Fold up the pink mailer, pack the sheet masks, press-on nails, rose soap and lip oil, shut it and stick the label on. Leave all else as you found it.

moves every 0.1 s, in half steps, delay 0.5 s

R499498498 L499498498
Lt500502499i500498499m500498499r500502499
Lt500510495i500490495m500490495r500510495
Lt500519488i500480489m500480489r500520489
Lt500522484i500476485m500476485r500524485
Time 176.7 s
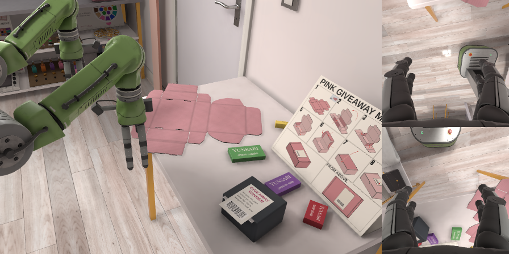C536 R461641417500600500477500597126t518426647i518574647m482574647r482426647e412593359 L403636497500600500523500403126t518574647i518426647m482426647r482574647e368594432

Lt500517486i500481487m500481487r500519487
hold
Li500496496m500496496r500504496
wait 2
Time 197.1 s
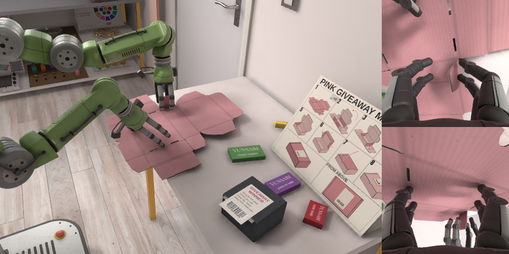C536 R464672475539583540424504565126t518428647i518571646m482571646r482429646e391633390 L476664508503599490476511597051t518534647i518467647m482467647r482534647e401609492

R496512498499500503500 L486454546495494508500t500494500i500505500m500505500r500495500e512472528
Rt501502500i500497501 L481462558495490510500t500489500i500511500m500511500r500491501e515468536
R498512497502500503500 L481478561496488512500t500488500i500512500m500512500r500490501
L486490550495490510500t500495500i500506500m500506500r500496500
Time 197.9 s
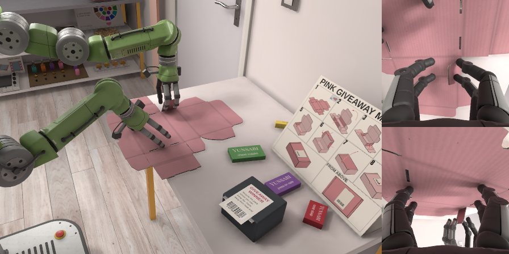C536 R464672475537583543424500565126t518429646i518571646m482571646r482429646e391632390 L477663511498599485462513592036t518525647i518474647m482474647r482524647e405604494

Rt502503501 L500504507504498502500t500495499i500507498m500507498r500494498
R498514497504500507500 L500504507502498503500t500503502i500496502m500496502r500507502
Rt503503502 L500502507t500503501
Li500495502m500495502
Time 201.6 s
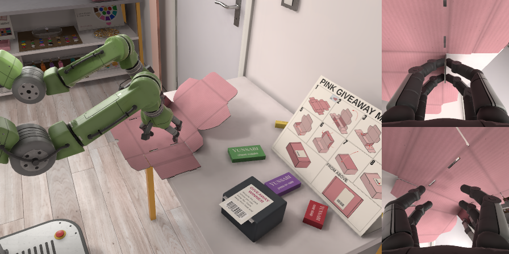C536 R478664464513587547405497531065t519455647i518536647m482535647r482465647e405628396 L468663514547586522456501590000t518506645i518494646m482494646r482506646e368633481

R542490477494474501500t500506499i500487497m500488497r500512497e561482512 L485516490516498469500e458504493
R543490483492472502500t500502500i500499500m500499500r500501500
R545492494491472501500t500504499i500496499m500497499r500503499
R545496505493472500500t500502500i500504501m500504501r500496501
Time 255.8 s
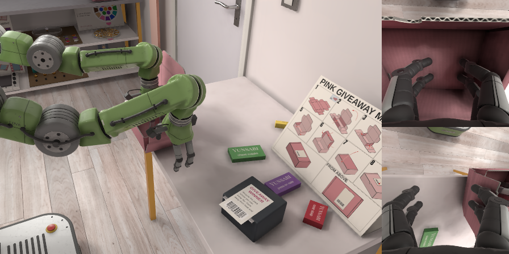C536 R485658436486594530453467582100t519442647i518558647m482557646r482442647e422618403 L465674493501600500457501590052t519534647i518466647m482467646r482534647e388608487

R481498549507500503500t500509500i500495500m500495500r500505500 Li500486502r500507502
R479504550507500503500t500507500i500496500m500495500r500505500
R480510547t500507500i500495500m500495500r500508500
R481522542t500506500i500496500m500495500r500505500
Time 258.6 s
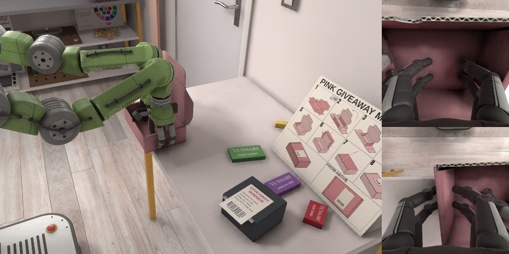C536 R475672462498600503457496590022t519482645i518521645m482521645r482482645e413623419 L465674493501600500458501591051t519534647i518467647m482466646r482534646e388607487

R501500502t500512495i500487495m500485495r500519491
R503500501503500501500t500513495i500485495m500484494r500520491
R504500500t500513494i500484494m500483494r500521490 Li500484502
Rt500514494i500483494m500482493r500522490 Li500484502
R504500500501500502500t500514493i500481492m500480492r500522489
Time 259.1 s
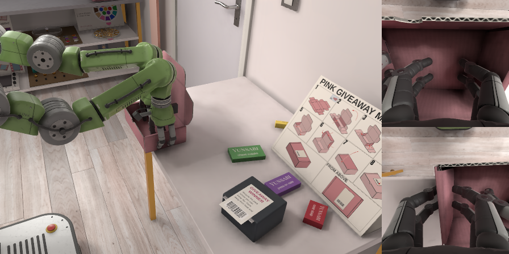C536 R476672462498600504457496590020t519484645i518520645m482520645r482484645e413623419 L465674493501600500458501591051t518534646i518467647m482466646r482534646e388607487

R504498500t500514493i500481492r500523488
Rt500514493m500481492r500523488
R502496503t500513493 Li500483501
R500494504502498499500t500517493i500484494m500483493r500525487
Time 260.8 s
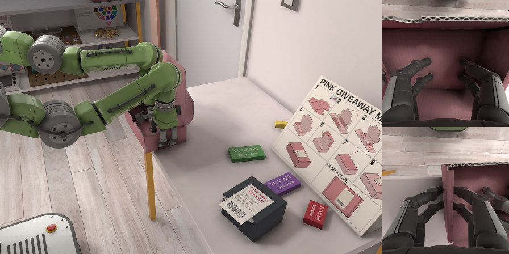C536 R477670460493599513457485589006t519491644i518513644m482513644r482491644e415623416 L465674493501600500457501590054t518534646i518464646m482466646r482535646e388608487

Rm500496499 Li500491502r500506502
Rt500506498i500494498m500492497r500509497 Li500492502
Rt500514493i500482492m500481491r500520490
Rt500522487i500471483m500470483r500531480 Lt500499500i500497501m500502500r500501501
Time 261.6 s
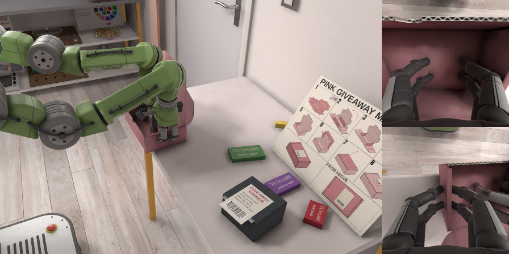C536 R477666460490597521458476587006t519491645i518513645m482513645r482491645e416623414 L465674493501600500457501590056t518534646i518462647m482466646r482535646e388607487

R499502505496500498500 Lt500501500i500509500m500498500r500493500
R499506505492500495500 Li500507500m500495500r500495500
R499508505490500495500 Lt500502501i500505501m500495501r500497501
R499512505488500496500 Lt500503501i500504501m500495501
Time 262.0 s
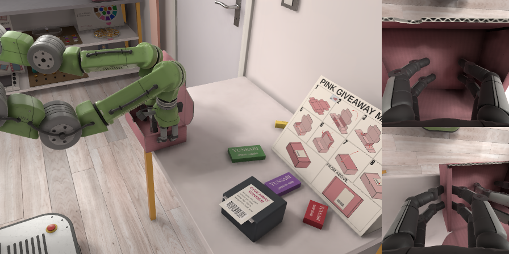C536 R477666460490597521458477587004t519492644i518512644m482512644r482493644e416623414 L465674493501600500457500590052t518530646i518462646m482474646r482535646e388607487

R499516505488500496500 Li500503501r500498501
R499518505488500496500
R499522505487500494500t499520488r500530481 Lt500503501m500497501r500499501
R499526505487500494500 Li500502501
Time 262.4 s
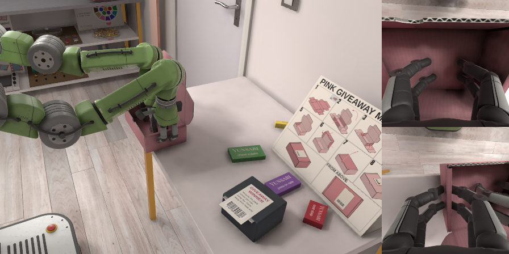C536 R477666460492598517457481588004t519493644i518512644m482512644r482493644e416623415 L465674493501600500457500590049t518529645i518465645m482473645r482533646e388607487

R498530504486500497500 Lm500497501
R498532504487500498500
R499532503
R499532503496500500500 Lm500497500
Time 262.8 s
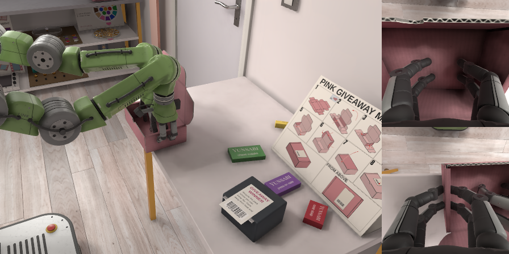C536 R477666461496600509456490589003t519492644i518511643m482512643r482493644e415622417 L465674493502600500457500590049t518530646i518465646m482471646r482534646e388607487

Lt500504501
hold
hold
R499530503497500502500 L491490501
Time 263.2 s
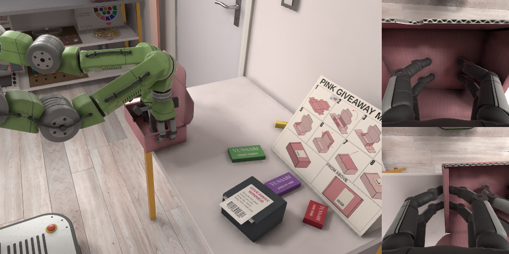C536 R477666461501600501456499590003t519492644i518510642m482511642r482492644e415621419 L465674493502600500457501590048t518530646i518465646m482470646r482534646e388607487

R499530503493500500500 L494452501
R498528501493500500500 L507416503i500500501m500498500r500501500
R496526498493500500500 L501414509500504500500t500497500i500502500m500502500r500497500
R497526499493500500500 L486432532495522496500t500495500i500505500m500505500r500495500
R497524499493500497500 L471452557490544492500t500495500r500495500
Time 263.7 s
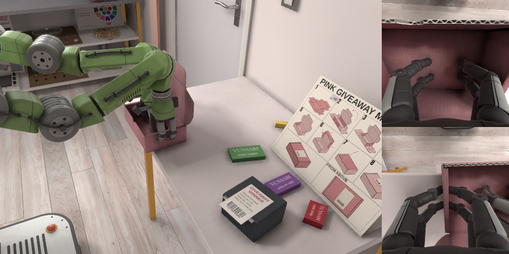C536 R477666461501600501456500590003t519491644i518510642m482511642r482492644e414621420 L465674493502600500457500590048t518530646i518466646m482468646r482534646e388607487

R497522499493500497500 L465470573491556489500t500495500i500505500m500504500r500495500
R497522499492500498500i500474486m500473485 L462480579491562489500t500495500i500505500m500504500r500495500
R497520499492500498500 L461484578491562489500t500499500i500501500m500501500r500499500
R498520497493500500500 L462484577491562489500t500494498i500508498m500508498r500492498
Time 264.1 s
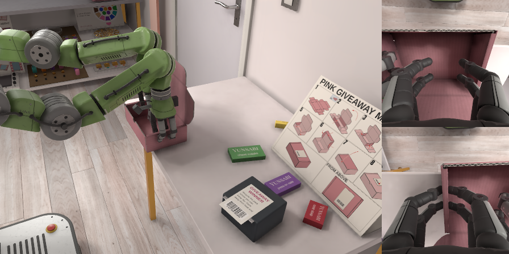C536 R477666461503600497456504590003t518491644i518510642m482510642r482492644e414621421 L464660494501600500458500591050t518533647i518467647m482467646r482533647e387603487

R498518497495500499500 L467484574493562488500t500499500i500502500m500501500r500498500
R499516498493500497500 L474482569493562485500t500497499i500504499m500504499r500495499
R499516498493500497500 L492478561499560482500t500501501i500499501m500499501r500502501
R498514497493500497500 L511474552502558480500
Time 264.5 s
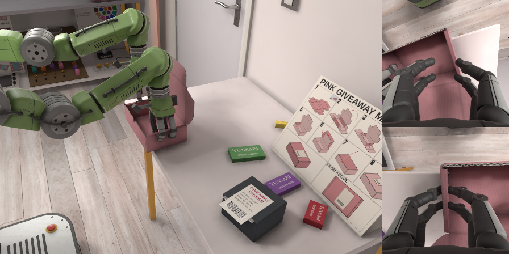C536 R477666462505600493457509590003t518491644i518510642m482510642r482491644e413621422 L457652507508599492496508600037t518526647i518473647m482473646r482526647e379605494

R498514497492500498500 L524472544505558478500
R498512497 L534472540508558474500
R498512497497500499500 L541472541508558471500
R500512496497500499500 L550478540507556473500
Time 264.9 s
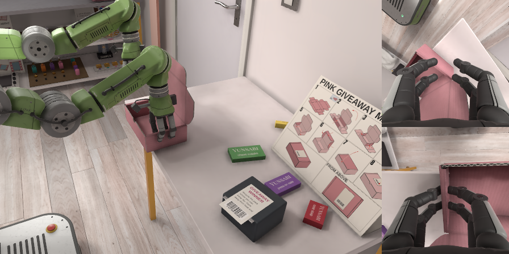C536 R477666462507599489457513589003t518491644i518510641m482510642r482491645e413621423 L450648523512597481543512589030t518523646i518477646m482476646r482522646e375606503

L569492537505550478500
L583506529504542484500
L566514497502526492500
L536516467500510500500
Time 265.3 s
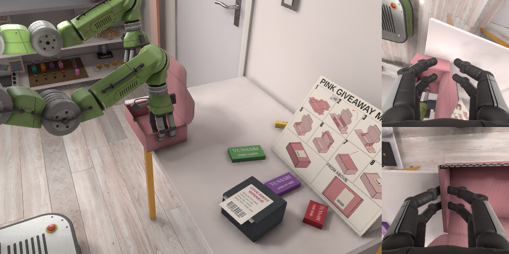C536 R477666462509598485457518589003t518491644i518509641m482510642r482491645e413620424 L455642534519595476578500562031t518524647i518476647m482476646r482524647e379603511

L509516453499504505500
L492512451496504509500
L479512450
Ri500475488m500474487r500533479 L474510450498500504500
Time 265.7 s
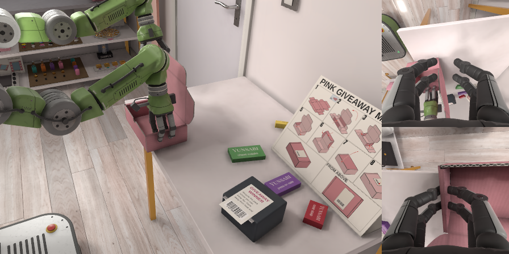C536 R477666462510598484457519589003t518491644i518509641m482510642r482491645e412620424 L469640542524593470595485528031t518524647i518476647m482476646r482524647e390595520

R495512496 L478510445500498500500
L491506442501496497500
L502504442501488497500e486532466
L513502445499480498500m500500501e493524469
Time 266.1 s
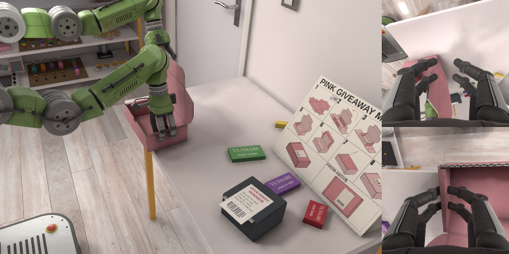C536 R477666462510598484457519588003t518490645i518509641m482510642r482491645e412620424 L473643534518593467597489521031t518524647i518476647m482476646r482524647e394593517

L520502453496474505500e503510475
L522500463494470509500t500497500i500503500m500502501r500497500e511496484
L518498480496478505500t500495500i500505500m500501500r500495500e511494491
L512500493497490502500t500495500i500505500r500495500e508494498
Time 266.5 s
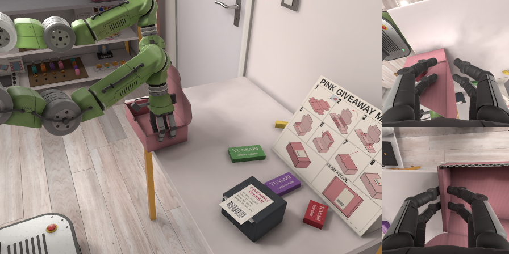C536 R478666462510598484457519589003t518490645i518509641m482510642r482491645e412620424 L468644523519593468597488522031t518524647i518476647m482476646r482524647e389601510

L511500498498494501500t500495500i500505500r500495500e510494501
L509500499t500495500i500505500r500495500e510492501
L509500499498496501500t500495500i500505500r500495500e507492500
L509498499498496501500t500495500i500505500r500495500e508494502
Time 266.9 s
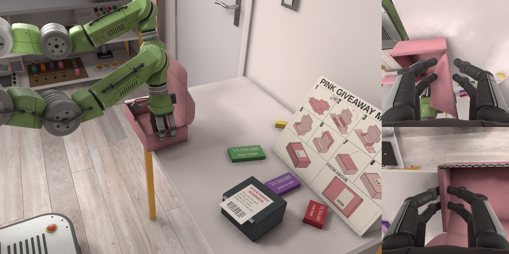C536 R478666462510598484457519589003t518490645i518509641m482509642r482491645e412621424 L472645514522593469592491539030t518523647i518477647m482475647r482523647e389604505

Lt500495500i500505500r500495500e507496500
Lt500495500i500505500r500494500
L501498497500498500500t500495500i500505500r500494500
Lt500495500i500506500r500499500
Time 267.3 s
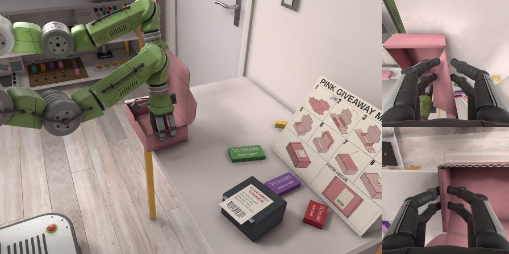C536 R478666462510598484458519589003t518490645i518509641m482509642r482491645e412621424 L475645513522593470589493544017t518516647i518483647m482475647r482517647e390603505

Lt500499500i500506500
Lt500491496i500513494m500517495r500485493
Rt500523487i500476488m500475487r500534477 Lt500481489i500524484m500531487r500471484
Lt500478487i500528481m500535484r500467480
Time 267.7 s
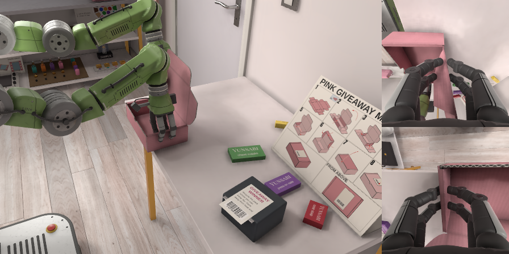C536 R478666462510598484458519589003t518490645i518509641m482509642r482491645e412621424 L476645513522592469589494546005t518510647i518489647m482475647r482512647e391602505

Lt500480487i500531478m500528485r500468478
Lt500480486i500533476m500526485r500468477
L497496499
L497494499t500481488i500532478m500525487r500470479
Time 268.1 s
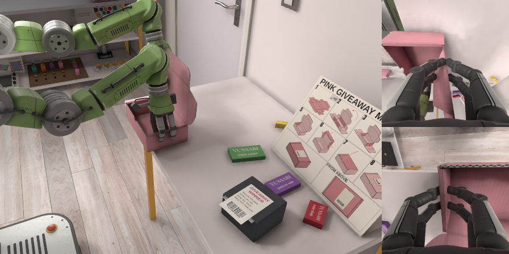C536 R478666462510598484458519589003t518490645i518509641m482509642r482490645e412621424 L476644513522592469588494547000t518506647i518495647m482476647r482509647e391602505

Lt500487493i500524486m500516493r500478487
L497496499t500486492
Li500525485r500478486
Lm500517492
L497498499500502500500t500488493i500523487m500516493r500479488
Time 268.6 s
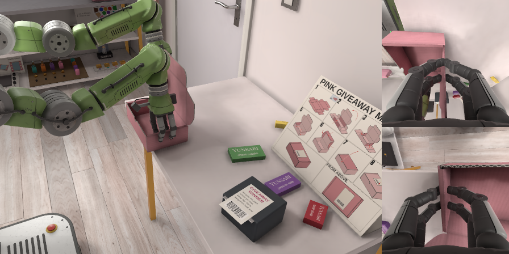C536 R478666462510598484458519589003t518490645i518509641m482509642r482490645e412621424 L476644513522593469588494547000t518502644i518494646m482487643r482504645e391602505

L495498499t500498497i500511493m500507497r500492494
L492498498501504497500t500513501i500492499m500495501r500510500
L490498499501506497500t500519502i500483501m500489503r500519501
L488500500t500517502m500488503r500519501
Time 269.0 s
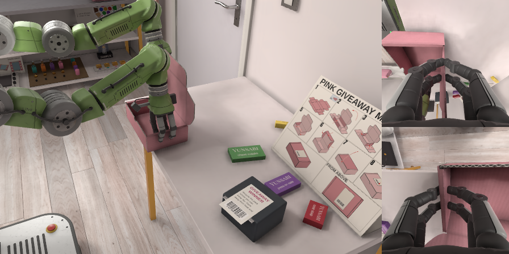C536 R478666462510598484457518589003t518490645i518509641m482509642r482490645e412621424 L476644513522593470588494547000t518503645i518493646m482487644r482504645e391602505

L490502499502504499500m500491502r500515501
L489500502502506499500m500495501r500505500
L486498511501510497500
R497512495502500503500 L482496525502512496500r500498500
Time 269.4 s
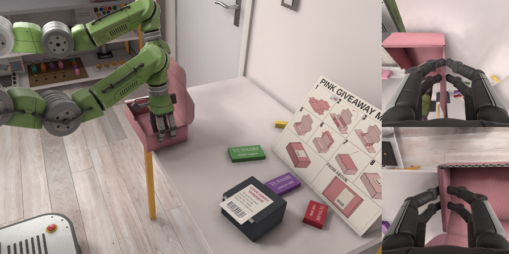C536 R478666462510598484457518589003t518490645i518509641m482509642r482491645e412621424 L474644513523593470589493545004t518510645i518491644m482484644r482510645e390603505

R496508493511500507500 L474492539504514495500m500501500
R498506492518500510500 L466488551504514495500m500503500
R498502492522500513500 L452484567m500503499
R502502496520500509500 L441484573m500503499
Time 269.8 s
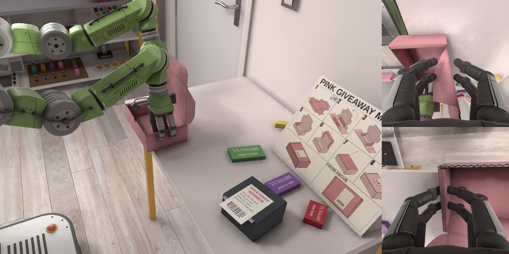C536 R477666462510598484457519588003t518490645i518509641m482509642r482491645e412621424 L472644514522593469591491541031t518524646i518477647m482473647r482526646e388604505

R518502506512502504500i500474486m500473485 L428488567
R532502514504504502500 L431496551
R538502517500504500500 L460500527
R534502514500504500500t500514493i500483492m500482492r500521489
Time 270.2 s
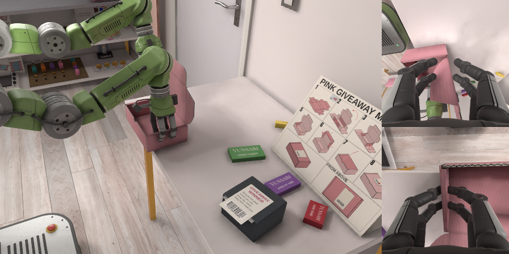C536 R478666462505600494457508590003t518491645i518510642m482510643r482491645e413621422 L466642523523592470594487532031t518524646i518477647m482474647r482524646e385604508

Rt500502499i500497499m500497499r500504499
R503502498t500499500i500501500m500501500r500499500
Rt500499500i500501500m500501500r500499500
Rt500498500i500501500m500501500r500498500
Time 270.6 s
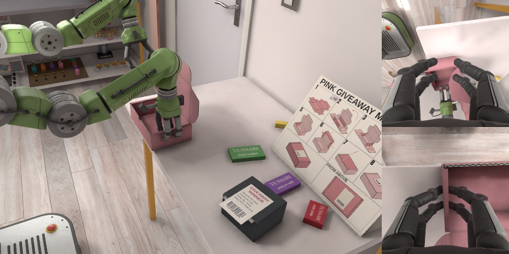C536 R482666464501600500458500591003t518491645i518510643m482511643r482492645e417620422 L452640537523592470594487532031t518524646i518477647m482476646r482524646e377605513

Rt500498500i500501500m500501500r500498500
Rt500491500i500508501m500508501r500489500
Rt500491501i500511502m500511502r500490501 L499498498
Rt500492501i500509502m500508502r500491501
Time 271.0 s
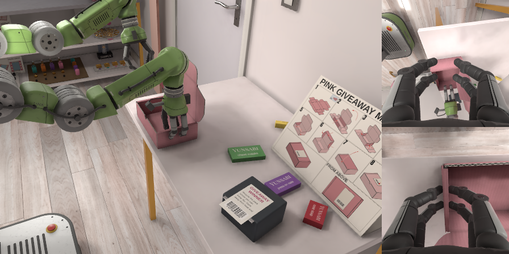C536 R486666465501600500459500591007t519490645i518513643m482513644r482490645e421617424 L452640537523593470594487532031t518524646i518477647m482476646r482524646e377605514

Rt500496501i500504502m500503501
Rm500500501
Ri500499501
hold
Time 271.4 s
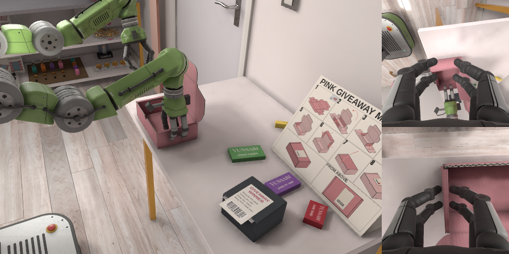C536 R486667465501600500459500591018t519483645i518517644m482518645r482484645e421617424 L452640537522593470594488532031t518524646i518477647m482476646r482524646e377605514

hold
hold
hold
R496496498
R495496496 L496500498
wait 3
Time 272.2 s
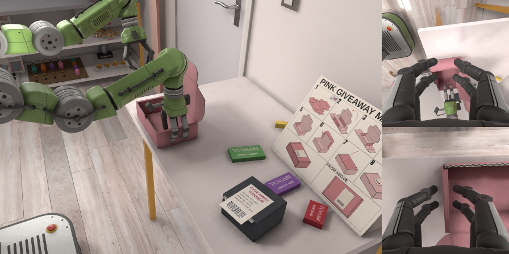C536 R486666465501600500459500591029t519478646i518523647m482523647r482478646e421617424 L452640537523593470594488532031t518524646i518477647m482476646r482524646e377605514

hold
R499468498 L466498521500490500500
R498438497 L434498542500482500500
R495428491500504500500 L421498551500478500500
R492436479500508500500t500497500i500503500m500503500r500497500 L422498552500478500500
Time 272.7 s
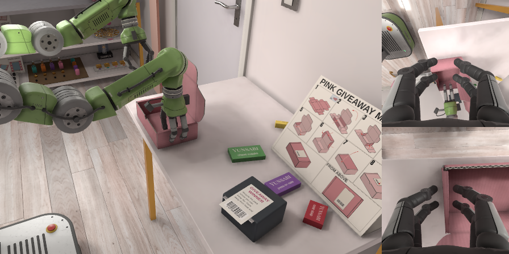C536 R485666465501600500459500591029t519478646i518523647m482523647r482478646e421617423 L452641537523593470594487532031t518524646i518477647m482476646r482524646e377605514

R491460454499516503500t500491500i500509500m500509500r500491500 L423500551498478501500e459516509
R490488429499526503500t500486500i500514500m500514500r500486500 L425500550498478501500
R487500417499530503500t500484500i500517500m500517500r500483500 L425500550501478502500
R484502421499528503500t500486500i500515500m500514500r500485500 L424498548501478502500
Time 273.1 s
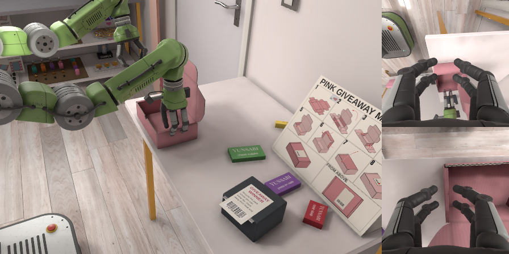C536 R485658465501600501460500591029t519478646i518523647m482523647r482478646e421615424 L443640543525593472591487540031t518524646i518477647m482476646r482524646e372607514

R490500450498518501500m500509500e490506480 L422498549500476500500e463492504
R496502482 L423500551500476500500e465492505
R498502497498502501500e503502501 L424500553501478502500e469494507
R499502498 L431500549501480502500
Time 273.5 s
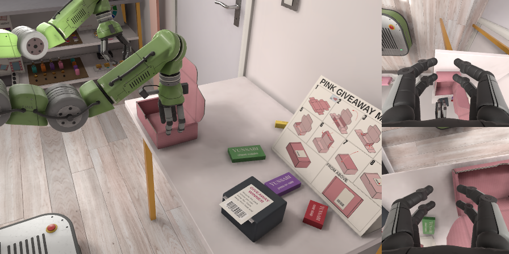C536 R483651454501600501474500596051t519466646i518533647m482533647r482467646e420614419 L427641555530592476582487555031t518524646i518477647m482476646r482524646e361610515

L458498528500488500500
L485498507
hold
L498498497501500502500
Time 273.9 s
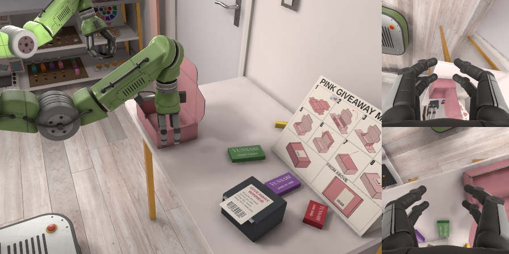C536 R482651445501600500484500599073t519455646i518545647m482544647r482455646e416616414 L410640566534592482571487569031t518524646i518477647m482476646r482524646e352609516

hold
B505496500
B513489500
B523480500
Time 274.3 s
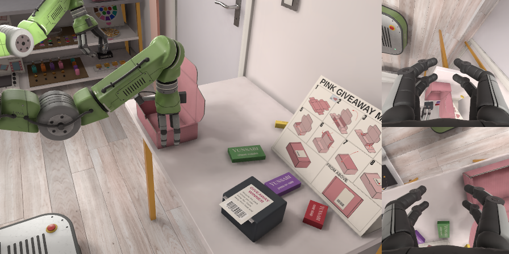C536 R482651445500600500484500599074t519455646i518545647m482544647r482455646e417616414 L403640572535592484566487574031t518524646i518477647m482476646r482524646e348609517

B532473500
B539467500
B544463500
B548460500
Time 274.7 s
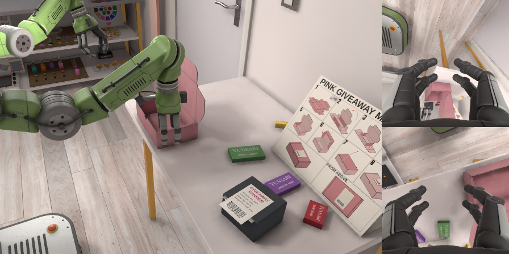C536 R483651445501600500484500599074t519455646i518545647m482544647r482455646e418616413 L404640572535592485566487574031t518524646i518477647m482476646r482524646e349609517

L497498499 B549459500
B548459500
B545461499
B541465499
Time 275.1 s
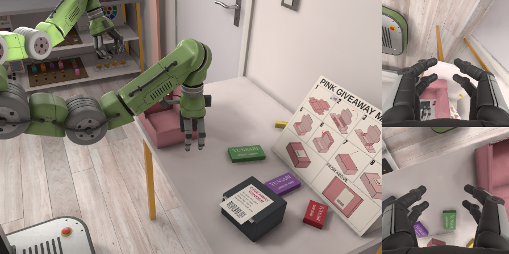C536 R502651440500600500484500599074t519455646i518545647m482544647r482455646e434616409 L423640567535593485566487574031t518524646i518477647m482476646r482524646e366609512

B534471500
B526478500
B517485500
B508493500
